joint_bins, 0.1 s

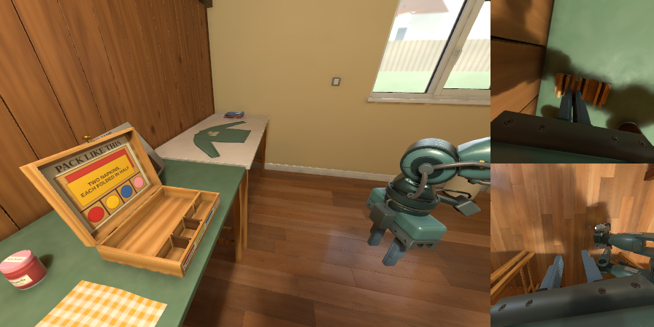R joints -23 126 20 124 -64 67 -48, 358 -300 173, -1 1 -100, -100 0 1, 36. L joints 90 110 -99 50 -86 77 -71, 94 819 81, 2 11 -99, -18 -98 -11, 5. Torso joints 352. Base. Camera 120 -3 508, 88 -3 -46, -4 -100 0

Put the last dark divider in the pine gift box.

128 128 128 128 128 128 128 83 123 137 132 155 126 128 135 0 128 128 128 128
